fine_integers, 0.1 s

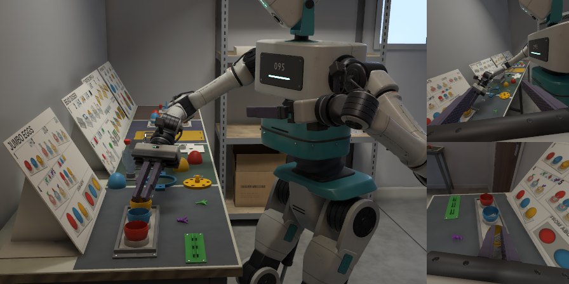R 600 9 861, 60 56 -57, 68 -73 0, 15. L 348 241 1110, 4 -99 -15, -100 -4 0, 128. Base. Camera 1081 1181 1325, -50 -83 -24, -86 51 1
59974,884,86064,-23432,-9263,-12168,1522,34775,24068,110953,13470,-13021,11625,12800,0,0,0

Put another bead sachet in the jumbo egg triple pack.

59978,879,86065,-23433,-9264,-12168,1522,34780,24070,110956,13455,-13036,11607,12800,0,1,2
